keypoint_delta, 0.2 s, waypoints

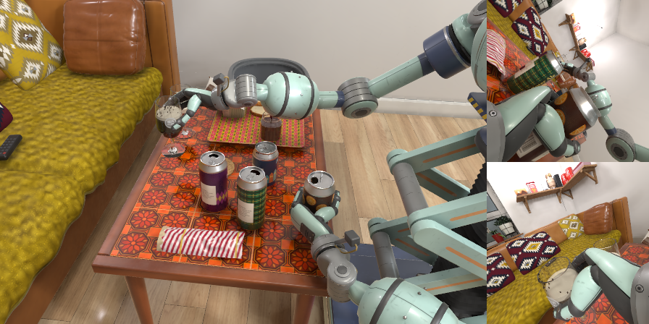R -190 494 853, -75 55 -37, -48 -7 87, 63, tips 15 6 124, 20 83 126, 4 84 125, -13 78 121. L 176 542 623, 44 -7 89, 90 -1 -44, 30, tips 14 -10 123, 22 -61 125, 3 -50 126, -12 -57 120. Camera 641, 1 60 80, 100 -1 0

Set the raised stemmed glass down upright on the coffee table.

R489514495481499524507503504t501523498i500487499m500493499r500498500 L500506499488502508514502495t502481499i499511497m501509496r500500500
